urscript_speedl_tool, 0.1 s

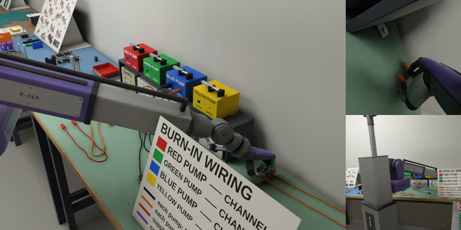R 281 727 812, 31 82 -48, 85 0 53, 0, tips 18 40 103, 19 61 104, 7 32 69, -8 29 64, -17 31 56. Base. Camera 1530, 0 51 86, 100 1 0

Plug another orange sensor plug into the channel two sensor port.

speedl(in_tool([-0.004, -0.145, -0.118, 0.24, -0.08, 0.31]), a=5)
rq_move(254)
set_thumb([-0.003, -0.021, 0.016])
set_index([-0.010, 0.011, 0.016])
set_middle([0.000, 0.000, 0.000])
set_ring([0.000, 0.000, 0.000])
set_little([0.000, 0.000, 0.000])
set_base([0.000, 0.000, 0.00])
